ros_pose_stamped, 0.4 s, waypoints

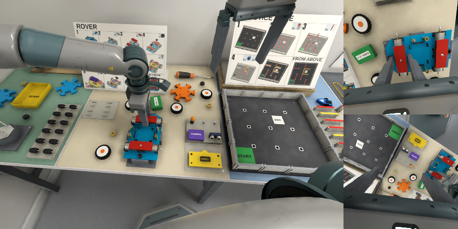R 433 -294 326, 0 0 -100, 0 100 0, 128. L 509 -26 67, 1 0 -100, -94 34 -1, 41. Base. Camera 126 -22 588, 57 -16 -80, -27 -96 0
right_pose: {position: {x: 0.4329, y: -0.2940, z: 0.3264}, orientation: {x: 0.000, y: -1.000, z: -0.001, w: 0.001}}
right_gripper: {position: 0.1280}
left_pose: {position: {x: 0.5094, y: -0.0265, z: 0.0671}, orientation: {x: -0.573, y: 0.820, z: -0.001, w: 0.004}}
left_gripper: {position: 0.0409}
base: {forward: 0.0000, left: 0.0000, turn_left: 0.000}

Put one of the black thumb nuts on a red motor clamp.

right_pose: {position: {x: 0.4617, y: -0.3023, z: 0.2964}, orientation: {x: -0.087, y: -0.996, z: -0.001, w: 0.002}}
left_pose: {position: {x: 0.5094, y: -0.0265, z: 0.0831}, orientation: {x: -0.569, y: 0.822, z: 0.003, w: 0.000}}
base: {forward: 0.0000, left: 0.0000, turn_left: -0.001}
